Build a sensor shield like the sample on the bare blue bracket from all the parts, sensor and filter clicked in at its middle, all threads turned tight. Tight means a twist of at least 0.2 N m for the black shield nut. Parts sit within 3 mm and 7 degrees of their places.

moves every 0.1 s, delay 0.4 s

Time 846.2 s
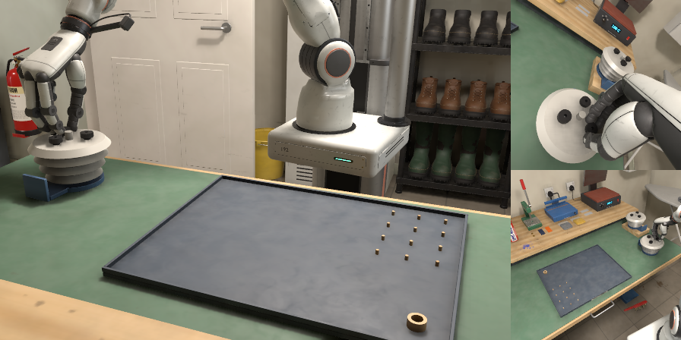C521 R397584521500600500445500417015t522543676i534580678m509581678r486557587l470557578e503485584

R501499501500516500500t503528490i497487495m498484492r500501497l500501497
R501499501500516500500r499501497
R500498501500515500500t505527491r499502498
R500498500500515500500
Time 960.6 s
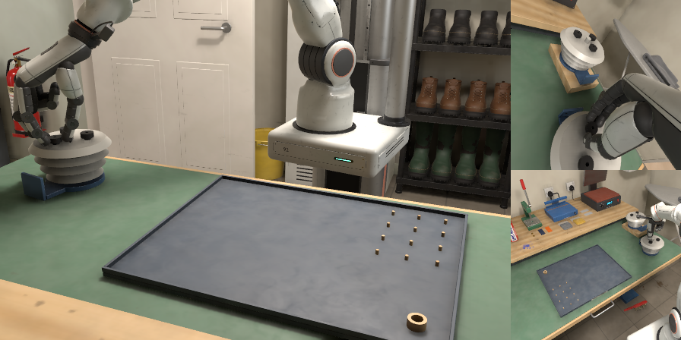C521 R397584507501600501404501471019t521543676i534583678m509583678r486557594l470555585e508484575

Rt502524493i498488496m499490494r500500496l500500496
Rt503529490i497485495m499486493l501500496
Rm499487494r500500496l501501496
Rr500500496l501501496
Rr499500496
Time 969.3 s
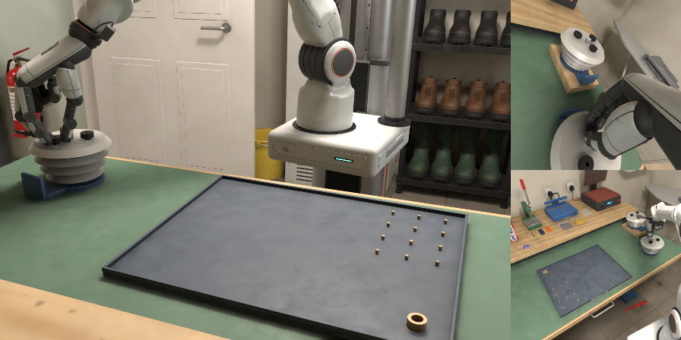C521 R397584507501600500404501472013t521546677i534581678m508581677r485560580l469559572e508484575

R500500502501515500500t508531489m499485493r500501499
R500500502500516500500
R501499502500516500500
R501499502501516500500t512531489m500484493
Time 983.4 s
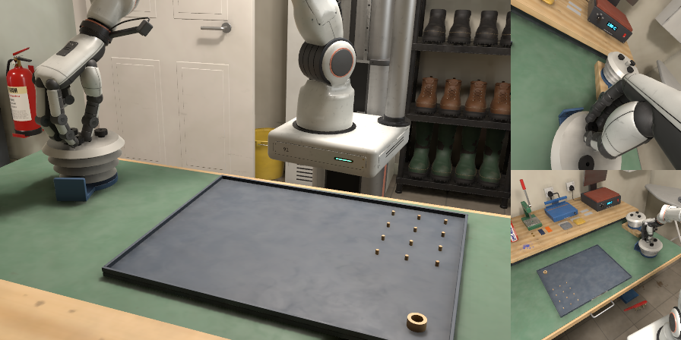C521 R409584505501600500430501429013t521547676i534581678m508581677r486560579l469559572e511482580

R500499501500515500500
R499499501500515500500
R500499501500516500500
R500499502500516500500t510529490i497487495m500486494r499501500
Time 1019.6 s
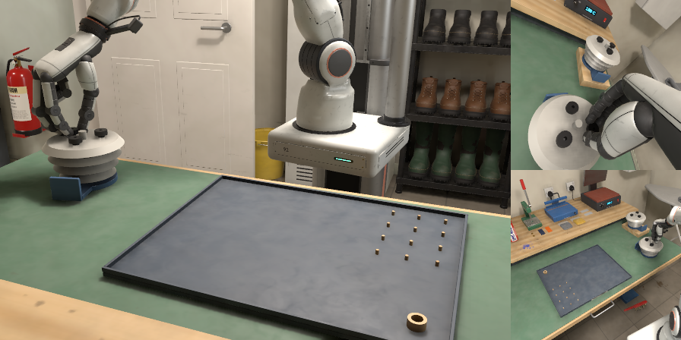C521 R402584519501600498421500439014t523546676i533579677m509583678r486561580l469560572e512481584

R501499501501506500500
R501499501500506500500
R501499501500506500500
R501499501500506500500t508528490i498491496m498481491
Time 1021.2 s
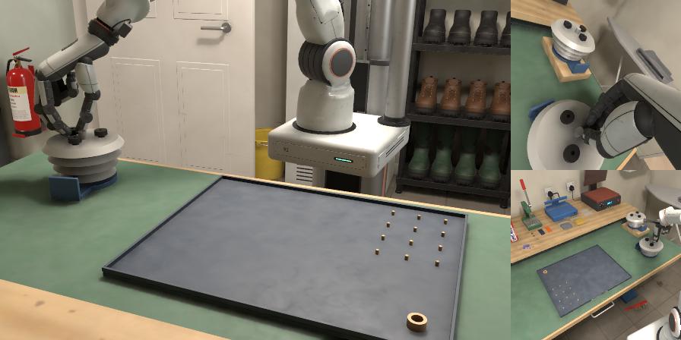C521 R402584519499600498403499475009t527549675i532576676m509584678r486561580l469560572e516480582

Rt498525491m498478489
R501499502500503499500
R501499502500506499500
R501499501500509500500t498525491i499495498m498481491
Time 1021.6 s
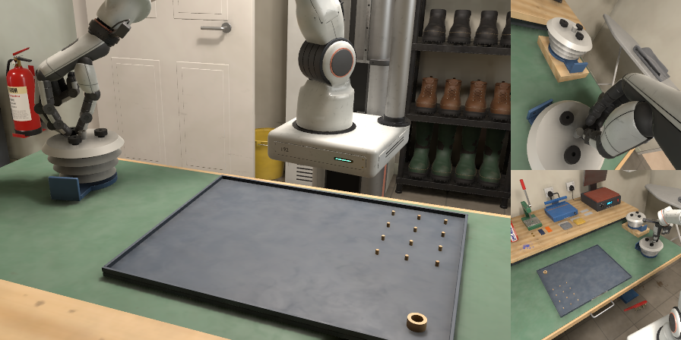C521 R402584519499600498403499477009t526549675i532575676m508584678r486561580l469560572e516480582

R502499500500510500500
R501499501500510500500
R501499502500510500500m499478489
R501499502500508500500i500496499m499476489
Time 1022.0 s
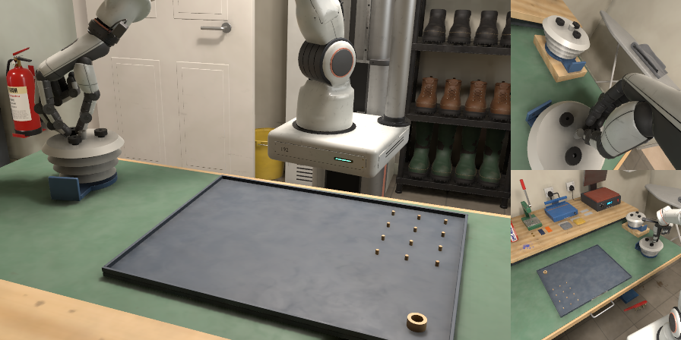C521 R402584519499600498401499484010t525548676i532575676m510584678r486561580l469560572e516480581

Rm499478490
hold
hold
Rt501513496i499499499m499489495
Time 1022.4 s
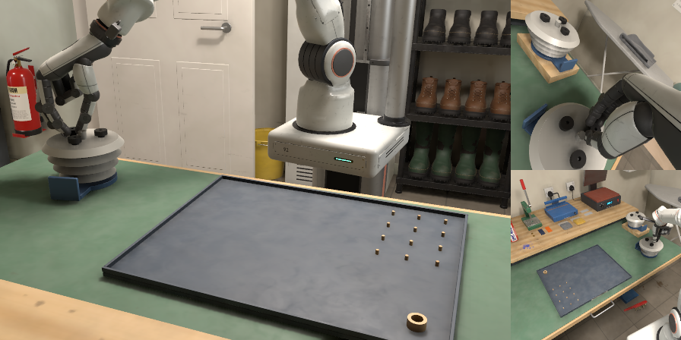C521 R402584519499600497400499497010t522548675i533575676m509585678r486561580l469560572e516480580

R501499501t500499500i499500500m500499500
Ri500501500m500501500
Rt500498500i500502500m500501500
Rt500498500i500502500m500502500
Rt500497500i500503500m500502500
Rt501490500i501516501m500508499r500499502l501497503
Rt501488501i501519501m499508499r500497509l500498504
Rt501488501i500517501m499506499r500499507l501497508
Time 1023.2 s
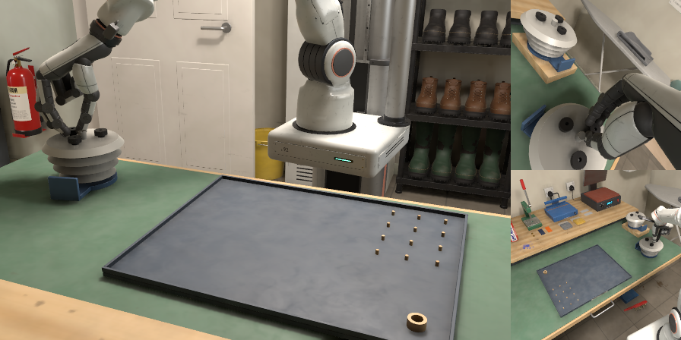C521 R402584519499600498400499498014t521547675i533576676m510588679r486561580l469560572e515480579

Rt501492501i500505501m499500500r500499504l500500505
Ri500499501m500498500r500500503l501500503
Rt501498501l501500502
R501498501500496500500t501500501r500500503l501500502
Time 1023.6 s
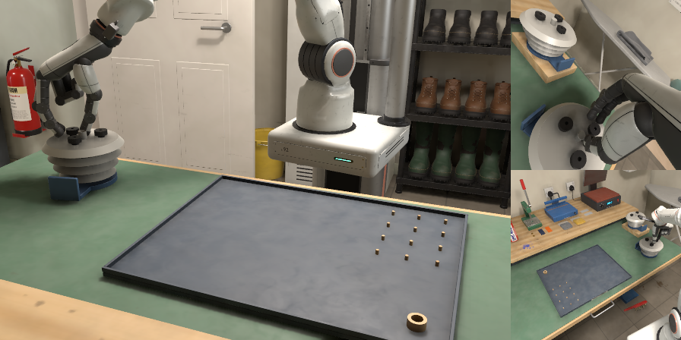C521 R402584519499600498400499498038t521536676i534595677m509596678r486558587l469557577e515480579

R501499501500490500500t501502501r500500503l500500502
R500499501501485500500t500504500r500500503l500500502
R500499501501481500500t499505499
R500499501500479500500t499505499r500499502l501499502
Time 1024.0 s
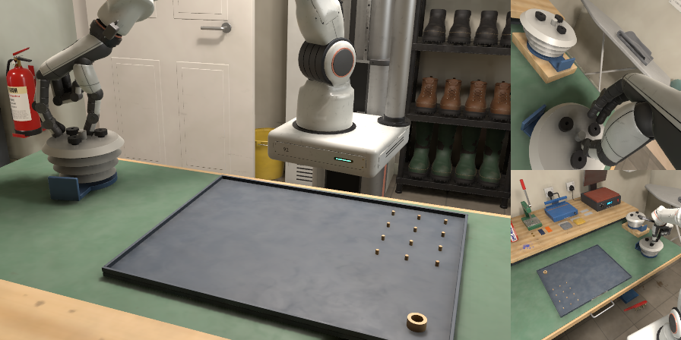C521 R402584519499600498400499496040t522532677i534594678m509594678r486558590l470557581e516480580

R500499502499480500500t499504499
R500499502499481500500t500503500
R500499501500481500500
R500499501500481500500
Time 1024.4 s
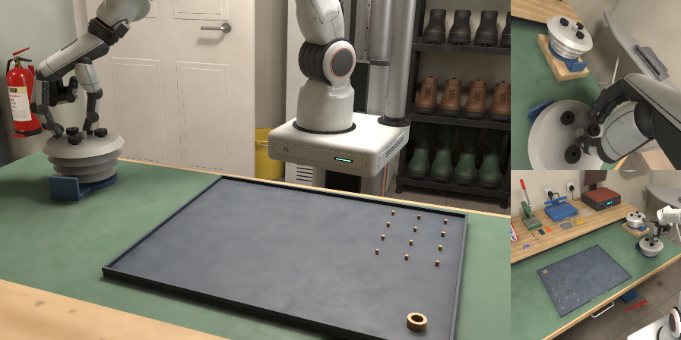C521 R402584519500600499405500470035t522537677i534594678m509594678r486558593l469556583e515480582

R500499501499481500500
R501500502499479500500
R500500502500477499500
R500499501500475499500
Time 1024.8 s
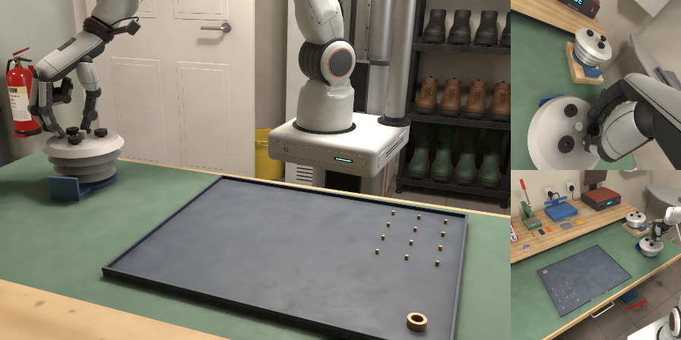C521 R402584519500600500417500444033t522540677i534594678m509594678r486557593l470556584e513480584

R500499501499474499500
R501500501499475499500
R501500501499479499500
R501500501500485499500
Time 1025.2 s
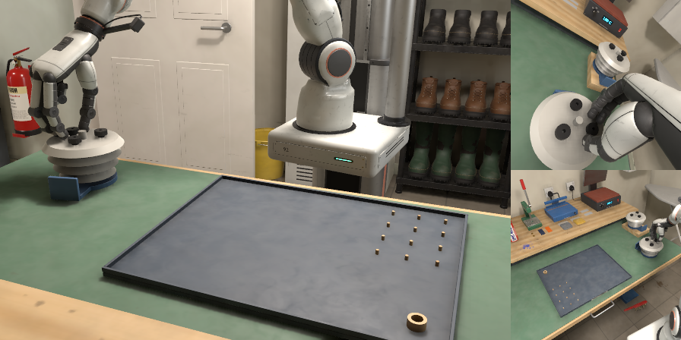C521 R402584520500600501441501419032t522540677i534594678m509594678r486557593l470556584e507483584

R501500501500493500500
hold
hold
R501500500500500499500
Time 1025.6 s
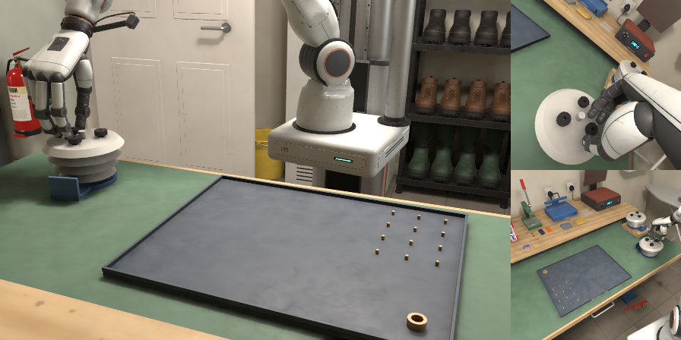C521 R402584520500600501469501405032t522540677i534594678m509594678r486557593l470556584e500486584

hold
Rt500504500i500495500m500496500
Ri500494500
Rt500504500i500494500m500496500
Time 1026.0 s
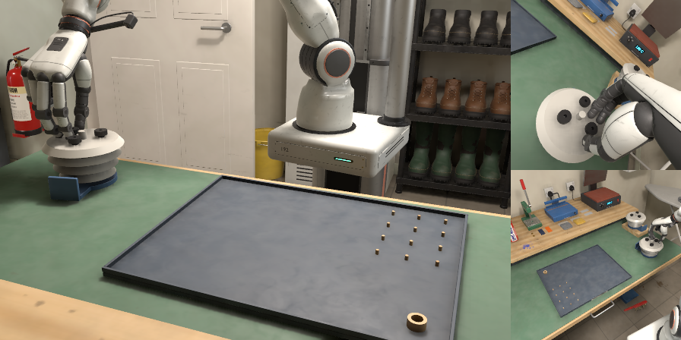C521 R402584520500600500470500404032t522540677i534594678m509594678r486557593l470556584e500487584

Rt500499500i500494500m500496500
Ri500494500m500496500
Ri500497500m500495500
Ri500499499m500495500
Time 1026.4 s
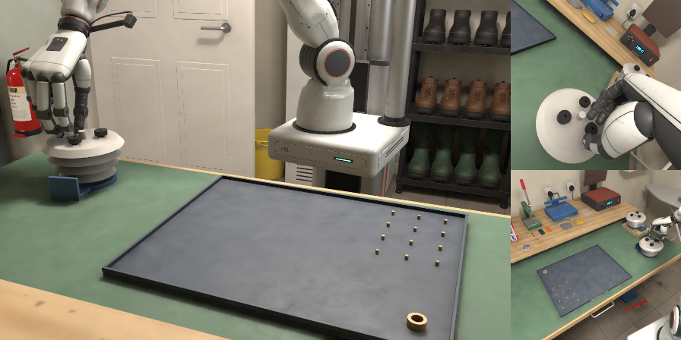C521 R402584520501600500470501404025t522542677i534588678m509590678r486557593l470556584e499487584

Rm500495500
Rm500495500
Rm500495500
Rt500508498i499497499m500497498r500500499
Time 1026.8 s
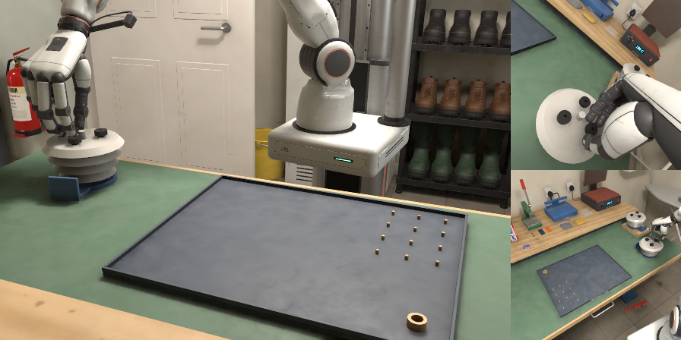C521 R402584520501600500470500404022t522541677i534584678m509584678r486557593l470556584e499487584

Rt501520495i498491498m499493496r500500496l500501497
Rt503530490i498487495m499488493l501500496
Ri498488496m499487494r500500496l501501496
R501499500t503528491i498487496m499486494r500500496l501501496
Rr500500496
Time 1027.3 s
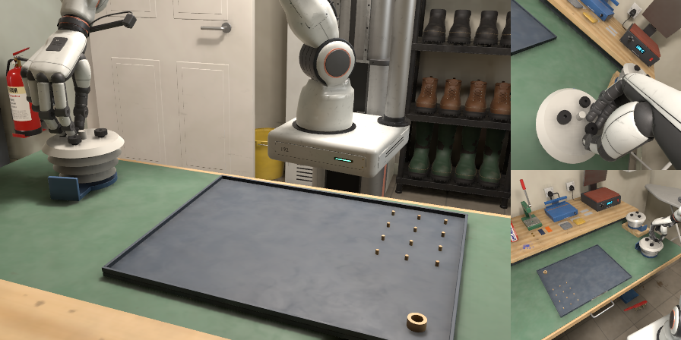C521 R402584520501600501471501404018t522543676i533584677m509581678r486557593l470556584e499487584

Rr500501496l500501497
Rr500501496l500501497
hold
R501499500500503500500r499501496l500501497
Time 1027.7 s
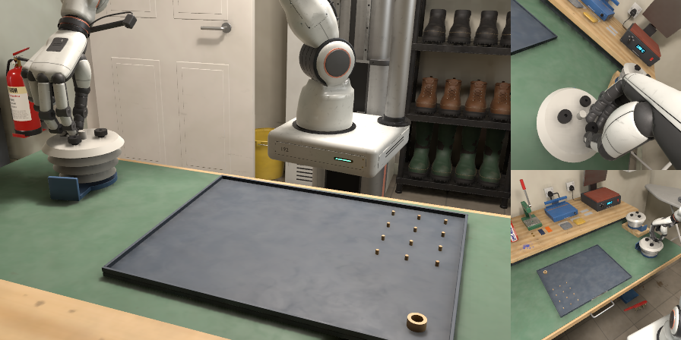C521 R402584520501600501471501404014t521545676i534581677m508580677r486557587l470557579e499487584

R501499500500509500500
R500499500500513501500
R500499500500515501500r500502498l500501498
R500499501500516500500
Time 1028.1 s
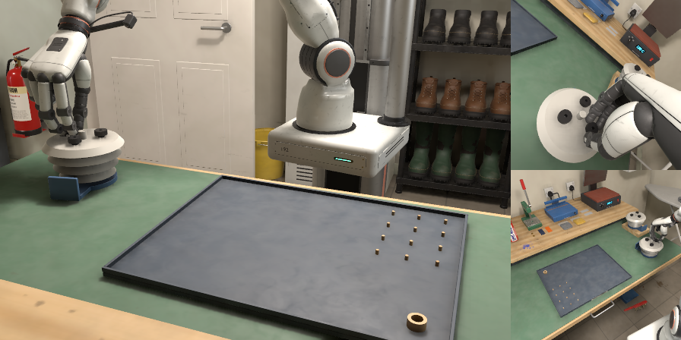C521 R402584520501600500470501405013t521545676i534581677m508580677r486558583l470558575e500487584

R500499501500516500500t508528490m500486493r500502499
R501499501500516500500
R501499502500516501500
R500499502501516501500t511528491
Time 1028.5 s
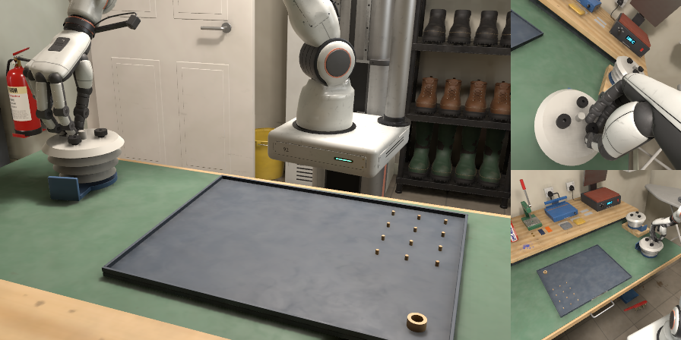C521 R402584520501600500453501412014t518545676i534580677m508581678r486559580l469559573e504484584

R500499501501516500500
R501499500500515500500t513528491i497489495m499484492
R502498500500510500500
R501498500500507500500
